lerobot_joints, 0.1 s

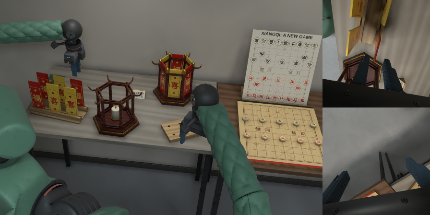R joints 150 79 -121 127 -65 106 -131, 498 -434 300, 0 0 -100, 0 100 0, 110. L joints 117 55 -102 112 108 -93 -18, 695 271 230, 0 0 -100, 96 28 0, 26. Torso joints 462. Base. Camera -432 -790 1256, 68 37 -63, 51 -86 4
{"right_j1.pos": 150.4, "right_j2.pos": 79.1, "right_j3.pos": -121.2, "right_j4.pos": 127.3, "right_j5.pos": -64.6, "right_j6.pos": 106.2, "right_j7.pos": -131.2, "right_grip.pos": 100, "left_j1.pos": 116.7, "left_j2.pos": 54.9, "left_j3.pos": -102.0, "left_j4.pos": 111.6, "left_j5.pos": 107.6, "left_j6.pos": -93.3, "left_j7.pos": -18.2, "left_grip.pos": 24, "t1.pos": 461.8, "forward.pos": 0.0, "left.pos": 0.0, "turn_left.pos": 0.0}

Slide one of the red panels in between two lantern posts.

{"right_j1.pos": 150.4, "right_j2.pos": 79.1, "right_j3.pos": -121.3, "right_j4.pos": 127.3, "right_j5.pos": -64.7, "right_j6.pos": 106.2, "right_j7.pos": -131.3, "right_grip.pos": 100, "left_j1.pos": 115.4, "left_j2.pos": 55.9, "left_j3.pos": -102.5, "left_j4.pos": 112.2, "left_j5.pos": 105.9, "left_j6.pos": -92.4, "left_j7.pos": -19.0, "left_grip.pos": 24, "t1.pos": 462.2, "forward.pos": 0.0, "left.pos": 0.1, "turn_left.pos": 0.0}
